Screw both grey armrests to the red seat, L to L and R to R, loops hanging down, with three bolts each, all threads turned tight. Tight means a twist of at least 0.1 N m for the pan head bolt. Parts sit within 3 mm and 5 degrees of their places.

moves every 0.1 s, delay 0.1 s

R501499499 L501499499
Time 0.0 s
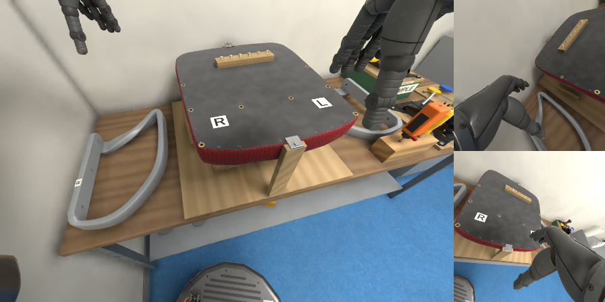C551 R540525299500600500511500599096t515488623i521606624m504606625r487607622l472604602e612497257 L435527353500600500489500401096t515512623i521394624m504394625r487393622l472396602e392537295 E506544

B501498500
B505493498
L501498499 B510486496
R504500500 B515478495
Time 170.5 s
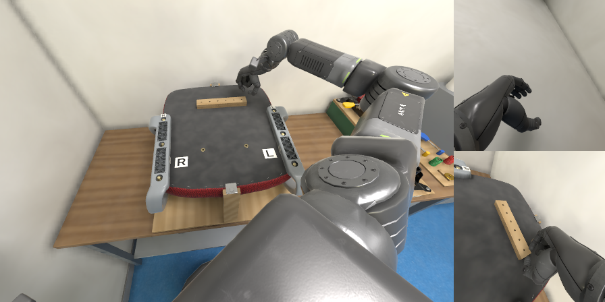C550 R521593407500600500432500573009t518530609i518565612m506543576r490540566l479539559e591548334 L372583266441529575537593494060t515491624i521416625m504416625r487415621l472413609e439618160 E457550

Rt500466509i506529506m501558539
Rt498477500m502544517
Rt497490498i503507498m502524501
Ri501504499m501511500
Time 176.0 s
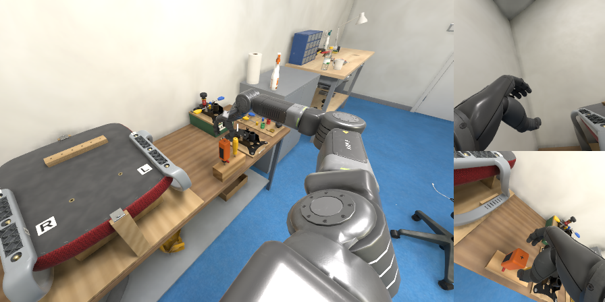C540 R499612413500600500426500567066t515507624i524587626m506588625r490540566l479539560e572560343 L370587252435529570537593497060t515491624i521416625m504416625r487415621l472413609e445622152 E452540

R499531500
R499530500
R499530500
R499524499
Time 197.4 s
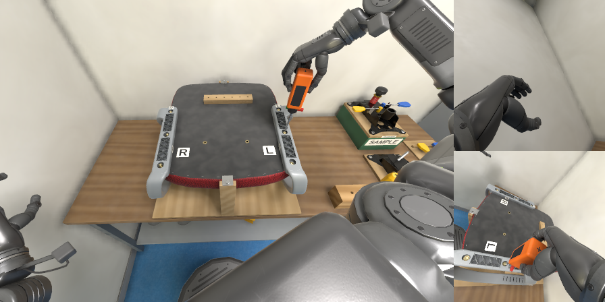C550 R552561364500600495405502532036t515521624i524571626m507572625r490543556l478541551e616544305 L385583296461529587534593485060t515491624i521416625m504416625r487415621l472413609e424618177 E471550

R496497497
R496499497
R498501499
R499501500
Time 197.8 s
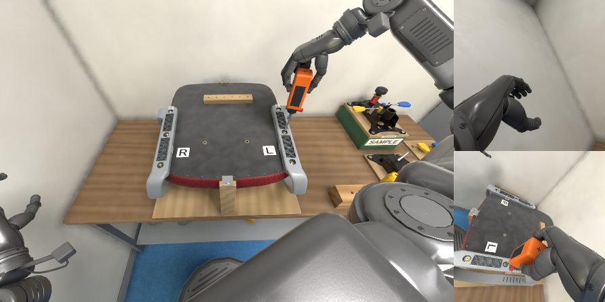C550 R551561363500600496405502532036t515521624i524571626m507572625r490543556l478541551e616543304 L385583296461529587534593485060t515491624i521416625m504416625r487415621l472413609e424618177 E471550

hold
hold
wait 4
R499500500
R499503500
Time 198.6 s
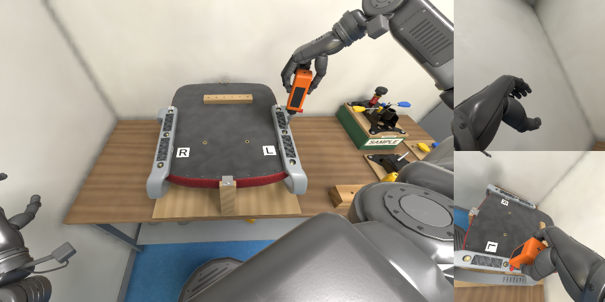C550 R552562363500600496405502532036t515521624i524571626m507572625r490543556l478541551e617543304 L385583296461529587534593485060t515491624i521416625m504416625r487415621l472413609e424618177 E471550

R498505500
R498506500
R499506501499501500500
hold
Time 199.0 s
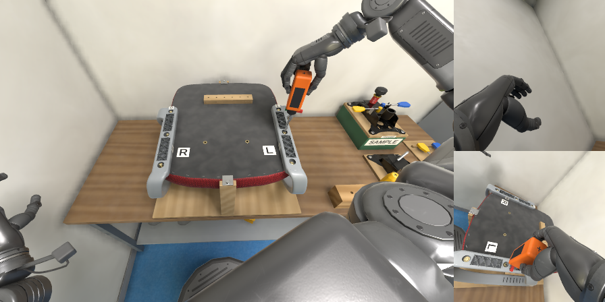C550 R552562364500600496405501532036t515521624i524571626m507572625r490543556l478541551e617543304 L385584296461528587534593485060t515491624i521416625m504416625r487415621l472413609e424618178 E471550

hold
hold
R499505500500500499500
hold
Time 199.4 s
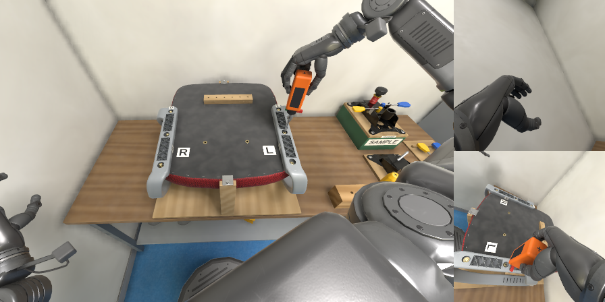C550 R552563364499600496406501533036t515521624i524571625m507572625r490543556l478541551e617543304 L385584296461528587535593485060t515491624i521416625m504416625r487415621l472413609e424618177 E471550

hold
R499505501499501499500t504532490m499485495
hold
R498506501
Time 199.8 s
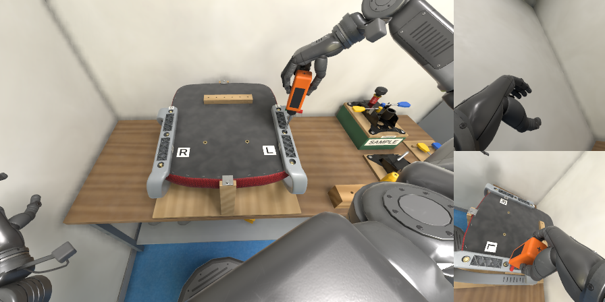C550 R552563364500600496406501534036t515521624i524571626m506572625r490543556l478541551e617543303 L385583296461528587534593485060t515491624i521416625m504416625r487415621l472413609e424618177 E471550

hold
hold
R499505501499501500500
hold
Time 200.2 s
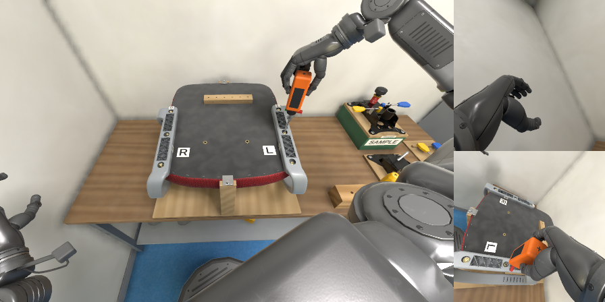C550 R552563364500600496406501534036t516521624i524571626m506572625r490543556l478541551e617543303 L385584296461528587534593485060t515491624i521416625m504416625r487415621l472413609e424618177 E471550

hold
R499505500
R499506500
hold
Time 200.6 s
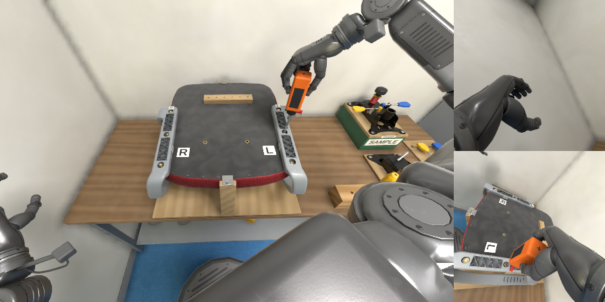C550 R552563364499600496406501535036t516521624i524571626m506572625r490543556l478541551e617543303 L385584296461528587534593485060t515491624i521416625m504416625r487415621l472413609e424618177 E471550

R499505501500501499500
R499505501
hold
hold
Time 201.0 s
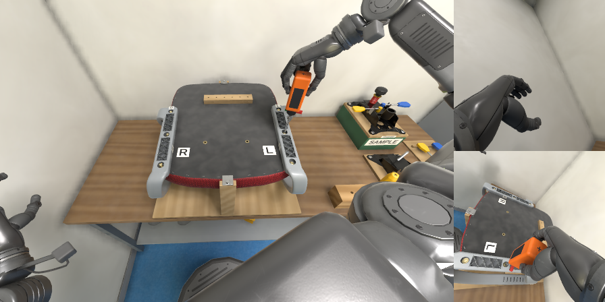C550 R552563364500600496407501536036t516521624i524571626m506572625r490543556l478541551e618543303 L385584296461528587534593485060t515491624i521416625m504416625r487415621l472413609e424618177 E471550

R499506500
R499506500499501500500
hold
R499505501
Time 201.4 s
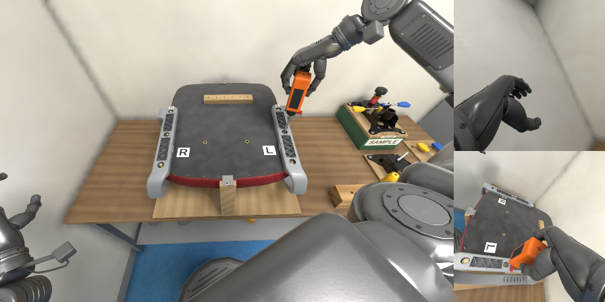C550 R552563364499600496407501537036t516521624i524571626m506572625r490543556l478541551e618543303 L385583296461528587534593485060t515491624i521416625m504416625r487415621l472413609e424618178 E471550

hold
hold
R500505501499501499500
R499499501500500500500t510532490m498483494
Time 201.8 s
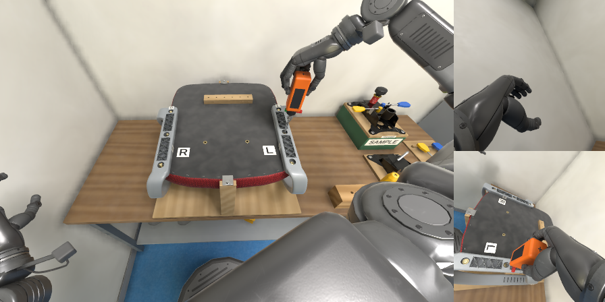C550 R551563364499600496407501536036t510521623i525570625m507573625r490543556l478541551e618543303 L385584296461528587535593485060t515491624i521416625m504416625r487415621l472413609e424618177 E471550

hold
Rt515533490i497486496m498482494
hold
hold
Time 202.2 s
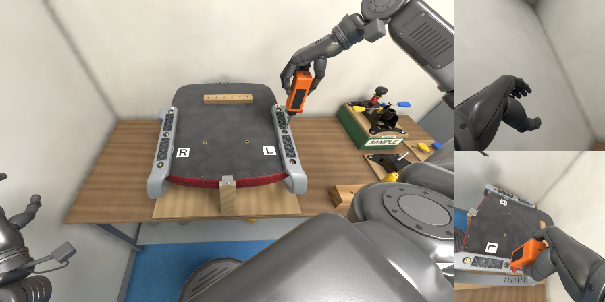C550 R551563363499600495406501534036t510520624i525569625m508573625r490543556l478542551e617543303 L385583296461528587534593485060t515491624i521416625m504416625r487415621l472413609e424618177 E471550

Rt515533489
R498499501501500500500
R498499500500495500500
R498499500500491500500i497484495m498485495
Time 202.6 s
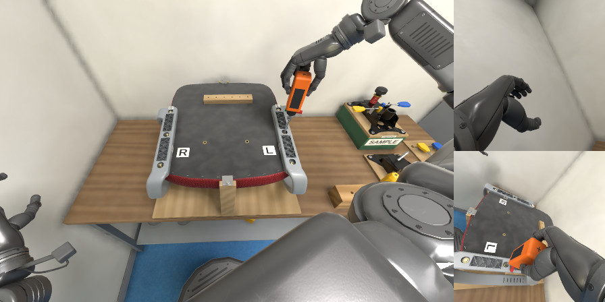C550 R551563364499600496406501533036t516520624i524571626m507572625r490543556l478541551e617543303 L385583296461529587534593485060t515491624i521416625m504416625r487415621l472413609e424618177 E471550

R498498500500489500500
R498498500500490500500t506533489
hold
Rt503533490
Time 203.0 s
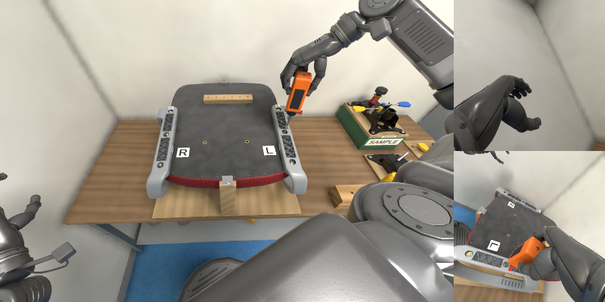C550 R551563363500600496402501519036t520520624i523571625m506570625r490543556l478541551e616544306 L385583296461529587534593485060t515491624i521416625m504416625r487415621l472413609e424618177 E471550

hold
hold
R499498500500498500500t502533490m500487495
R499497500500496500500
R498493500500497500500
